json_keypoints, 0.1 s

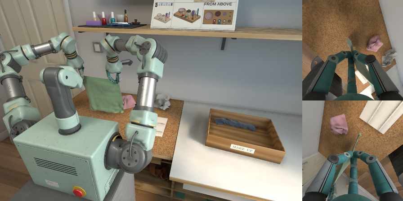R 505 63 302, 36 13 -92, -93 3 -36, 0, tips 0 -7 147, 6 5 147, -5 6 148. L 505 301 303, 37 8 -93, 93 -1 37, 0, tips 0 5 148, 5 -7 147, -6 -8 148. Base. Camera -332 -365 666, 85 22 -47, 25 -97 1
{"right": {"points": [461.2, 47.7, 413.3, 514.0, 62.6, 306.0, 495.4, 63.2, 298.8], "thumb": [0.0, -6.7, 147.3], "index": [5.8, 5.5, 147.4], "middle": [-5.1, 6.4, 147.5]}, "left": {"points": [460.7, 291.0, 414.3, 514.1, 300.6, 306.8, 495.6, 300.9, 299.4], "thumb": [0.0, 5.1, 148.1], "index": [5.2, -7.1, 147.0], "middle": [-5.8, -8.1, 148.4]}, "base": [0.0, 0.0, 0.000]}

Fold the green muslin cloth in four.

{"right": {"points": [460.4, 47.5, 419.9, 515.1, 62.5, 313.5, 493.4, 63.2, 305.0], "thumb": [0.0, 7.1, 140.0], "index": [-9.3, -5.0, 136.4], "middle": [10.0, -5.3, 136.7]}, "left": {"points": [459.9, 290.3, 421.7, 515.8, 300.1, 315.2, 493.1, 300.5, 306.1], "thumb": [0.0, -9.6, 140.3], "index": [-7.7, 4.1, 137.3], "middle": [10.6, 6.0, 137.0]}, "base": [0.0, -0.2, 0.000]}
